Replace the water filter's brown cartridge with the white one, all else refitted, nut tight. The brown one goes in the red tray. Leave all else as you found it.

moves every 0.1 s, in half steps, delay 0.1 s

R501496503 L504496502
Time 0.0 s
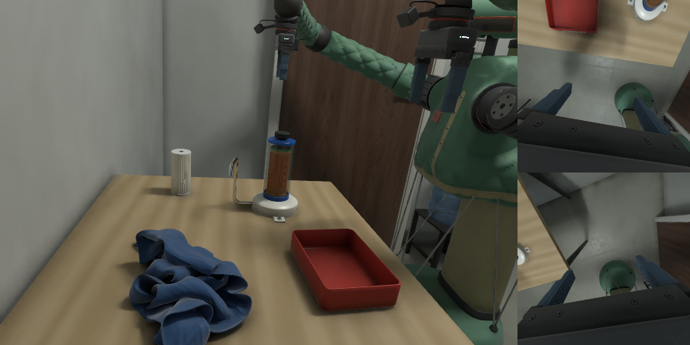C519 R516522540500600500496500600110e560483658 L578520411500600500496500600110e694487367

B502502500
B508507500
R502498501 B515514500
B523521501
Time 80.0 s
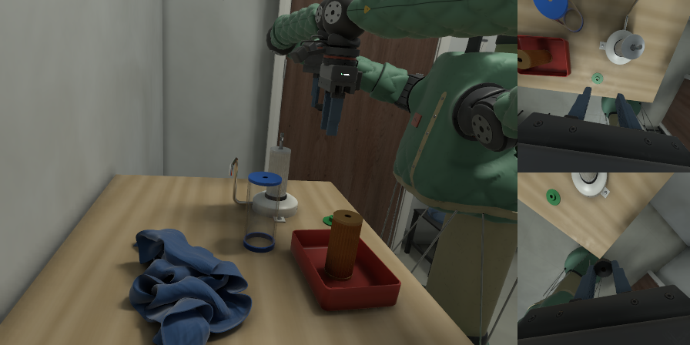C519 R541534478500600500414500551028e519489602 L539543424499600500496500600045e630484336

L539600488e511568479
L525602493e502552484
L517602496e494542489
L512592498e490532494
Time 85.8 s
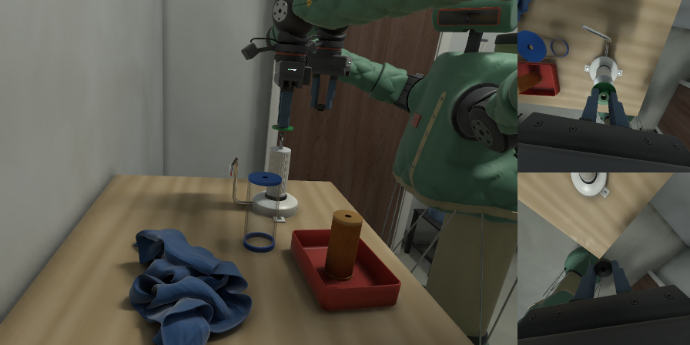C519 R540534478500600500414500551028e519489601 L514540434500600500496500600019e607465351

L501514503
L501514503
L501516503
L504524502
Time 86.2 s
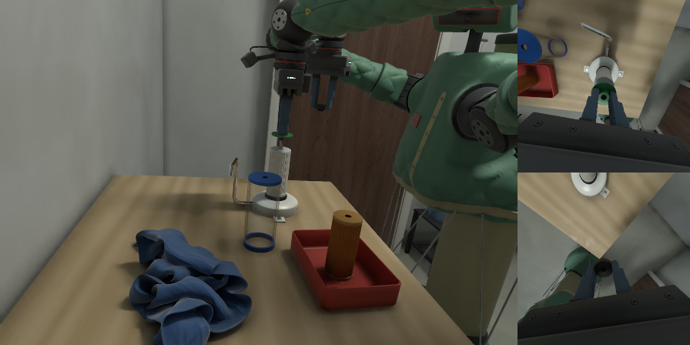C519 R540534478500600500414500551028e519489601 L514544434500600500496500600019e606466351

L502532501
L502530501
L501520503
L503508503
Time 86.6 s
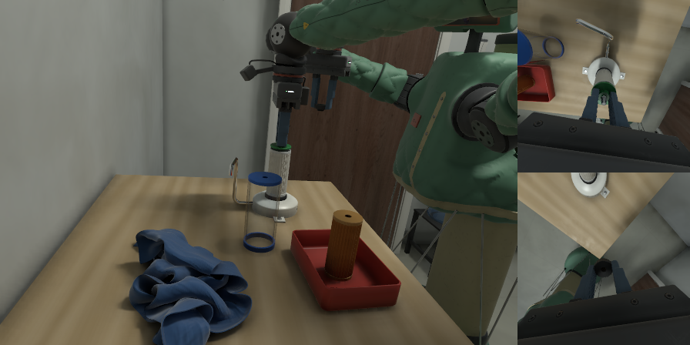C519 R540534478500600500414500551028e519489601 L514550434500600500496500600019e605467351

hold
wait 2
L502498501500500500517
hold
hold
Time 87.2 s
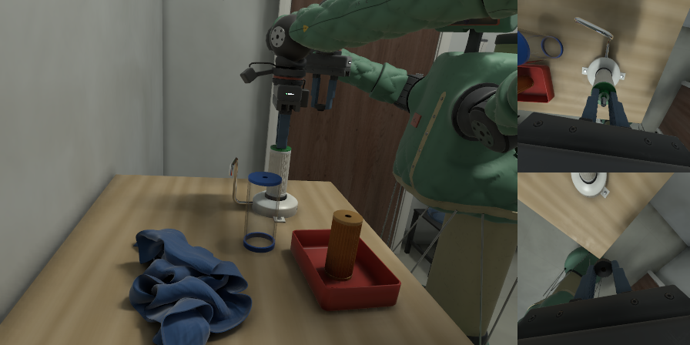C519 R541534478500600500414500551028e519489601 L514550434500600500496500600019e605468351

hold
L503490503
L503480503
L501464503e495500502
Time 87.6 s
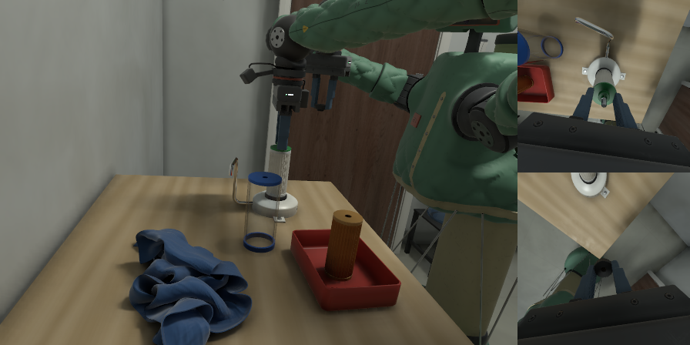C519 R540534478500600500414500551028e519489601 L514550434500600500496500600036e605467351

L502446501
L501440492
L496446477
L491464453500500500540
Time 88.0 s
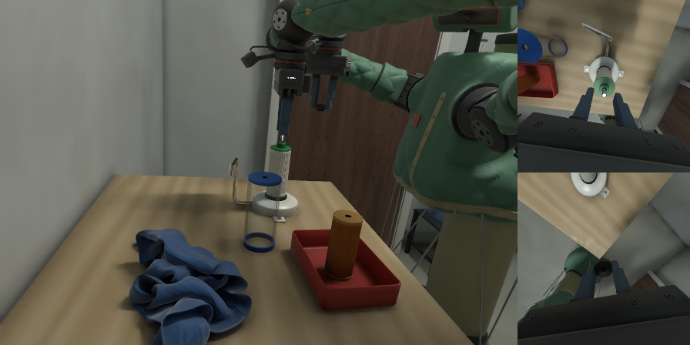C519 R540534478500600500414500551028e519489601 L514541433500600500496500600036e608466351

L484476422500500500540
L480486401500500500540e526540469
L479492392500500500538e521546470
L479504394e518544473
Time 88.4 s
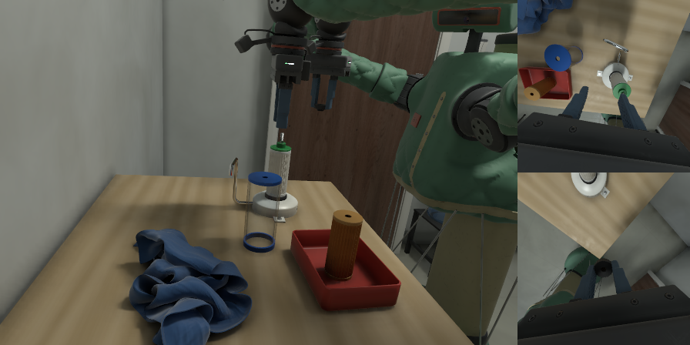C519 R541534478500600500414500551028e519489601 L510536418500600500496500600066e614471346

L480516397e514540477
L484534413e508538481
L488546439497500501500e498532488
L494548467e490524494
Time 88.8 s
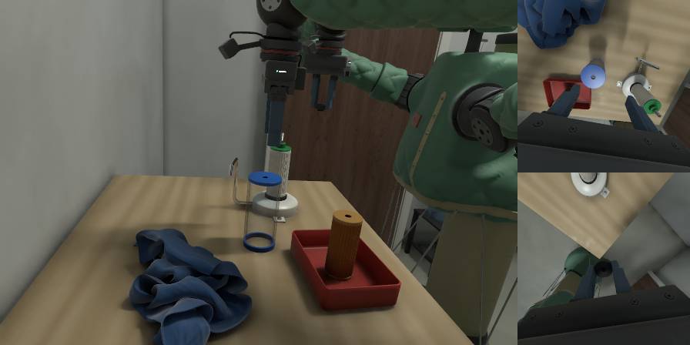C519 R541534478500600500414500551028e519489602 L506541396500600501496499600082e620481340

L497534486
L501518498
L504510502
hold
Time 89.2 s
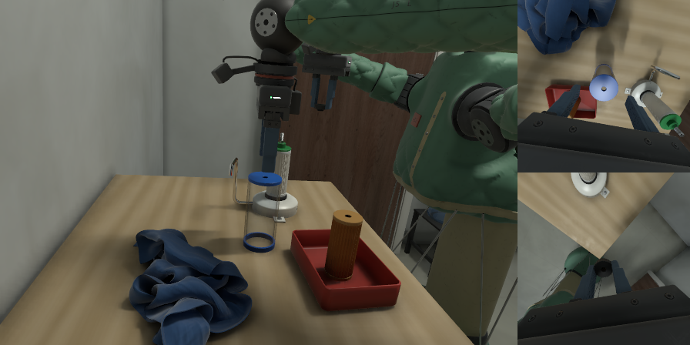C519 R540534478500600500414500551028e519489602 L505548392500600500496500600082e620483339

hold
L501498503
hold
hold
